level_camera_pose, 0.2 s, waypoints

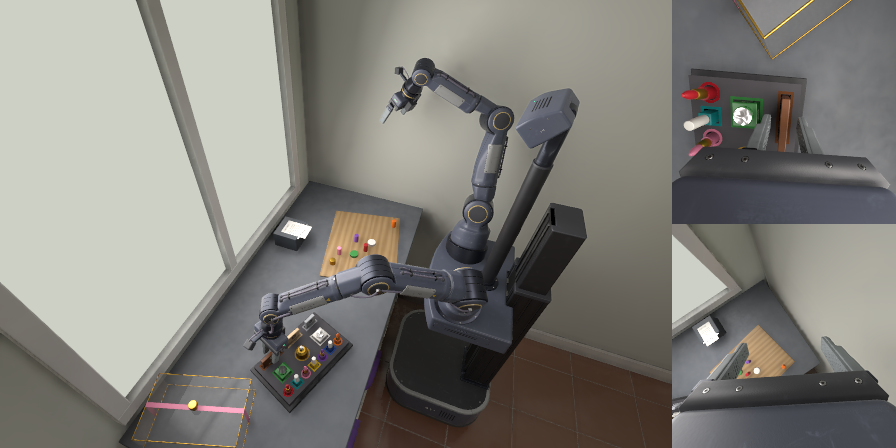R 228 657 1289, -30 88 36, 77 0 64, 105. L -207 1106 533, -12 98 -14, -73 1 68, 37. Base. Camera 1169, 0 70 72, 100 0 0
R557664572470588536577500564105 L448776383488598486427501568037 B500500500

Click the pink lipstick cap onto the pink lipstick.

L450769388488598487427501569037
